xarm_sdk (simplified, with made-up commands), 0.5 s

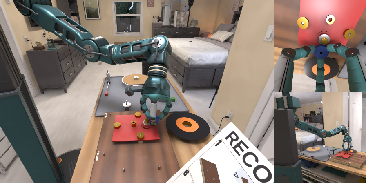R 372 -499 96, 0 0 -100, 68 74 0, 32, tips 0 -22 152, 23 13 152, -21 12 152. Base. Camera 115 -830 423, 43 77 -47, 87 -49 -1
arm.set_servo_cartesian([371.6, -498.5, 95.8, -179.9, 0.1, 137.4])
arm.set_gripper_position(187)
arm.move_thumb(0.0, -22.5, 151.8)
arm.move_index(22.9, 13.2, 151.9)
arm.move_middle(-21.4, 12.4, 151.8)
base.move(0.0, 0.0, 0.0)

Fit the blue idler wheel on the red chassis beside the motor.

arm.set_servo_cartesian([371.8, -498.5, 85.3, -179.9, 0.1, 137.4])
arm.set_gripper_position(104)
arm.move_thumb(0.0, -12.1, 147.4)
arm.move_index(10.9, 4.2, 145.9)
arm.move_middle(-9.4, 4.4, 146.7)
base.move(-0.1, 0.0, 0.0)
